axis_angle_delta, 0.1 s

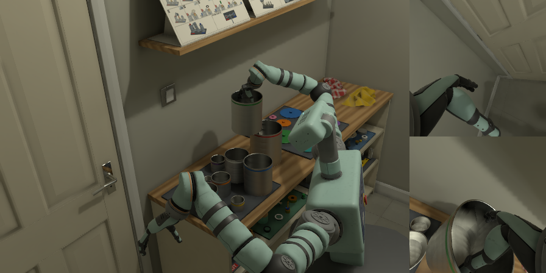R 474 -465 345, -4 5 -100, 69 -72 -6, 81, tips 11 -13 100, 17 109 90, 3 107 95. L 472 465 365, 0 0 -100, -80 -60 0, 81, tips 13 10 103, 18 -89 104, 3 -90 105. Base. Camera 43 1175 1168, 32 -80 -50, -94 -33 -6

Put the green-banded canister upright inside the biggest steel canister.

right position: -2.8 -4.4 0.6; rotation: -0.05 -0.02 -1.00 4.6; thumb: 0.7 -3.9 -3.8; index: 0.1 0.9 -0.9; middle: -0.3 2.7 -2.6
base: 0.0 0.0 0.0
